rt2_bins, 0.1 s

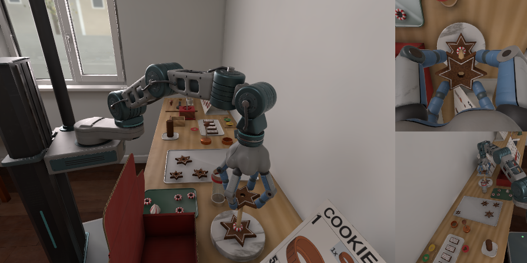R 460 -535 163, 0 0 -100, 48 -87 0, 71, tips 0 -45 157, 45 0 157, 0 45 157, -45 0 157. Base. Camera 190 -887 540, 33 85 -42, 93 -35 2

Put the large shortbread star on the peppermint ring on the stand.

0 128 129 124 128 128 128 165 128 128 128 128 128 128 128 128 128 128 128 128 128 128 128
